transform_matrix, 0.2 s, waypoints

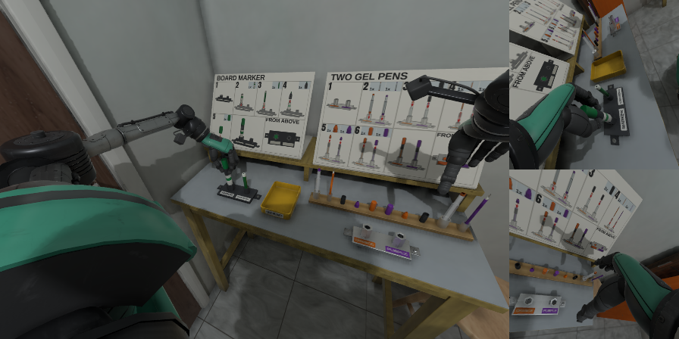R 595 33 227, 0 0 -100, 100 0 0, 96, tips 15 -12 123, 21 106 124, 4 106 125, -13 107 122, -28 104 102. L 419 565 101, -2 0 -100, -69 72 1, 12, tips 14 -33 124, 24 -60 125, 6 -60 125, -10 -40 62, -21 -40 56. Base. Camera 128 65 492, 53 62 -58, 71 -70 -10
right matrix: 0.000 1.000 -0.001 0.595 1.000 0.000 0.001 0.033 0.001 -0.001 -1.000 0.227; gripper: 0.096; thumb: 0.015 -0.012 0.123; index: 0.021 0.106 0.124; middle: 0.004 0.106 0.125; ring: -0.013 0.107 0.122; little: -0.028 0.104 0.102
left matrix: -0.723 -0.690 -0.015 0.419 -0.691 0.723 0.004 0.565 0.008 0.014 -1.000 0.101; gripper: 0.012; thumb: 0.014 -0.033 0.124; index: 0.024 -0.060 0.125; middle: 0.006 -0.060 0.125; ring: -0.010 -0.040 0.062; little: -0.021 -0.040 0.056
base: 0.000 0.000 0.000

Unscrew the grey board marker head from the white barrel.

right matrix: 0.000 1.000 0.000 0.596 1.000 0.000 0.000 0.032 0.000 0.000 -1.000 0.227
left matrix: -0.331 -0.944 -0.004 0.419 -0.944 0.331 0.000 0.565 0.001 0.004 -1.000 0.101; gripper: 0.000; thumb: 0.017 -0.052 0.117; index: 0.022 -0.050 0.122; middle: 0.006 -0.049 0.120; ring: -0.010 -0.040 0.059; little: -0.021 -0.040 0.054
base: -0.001 0.000 0.000
